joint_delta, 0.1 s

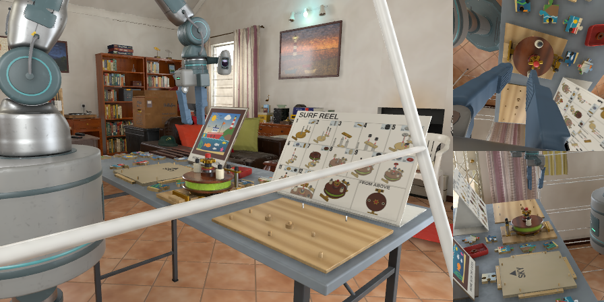R joints 7 12 125 1 38 81, 453 -46 1041, 7 0 -100, 100 2 7, 30. Torso joints 226. Base. Camera -56 -884 1111, 58 80 -16, 81 -59 1

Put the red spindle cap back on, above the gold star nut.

R502487502499515498500 B500500500
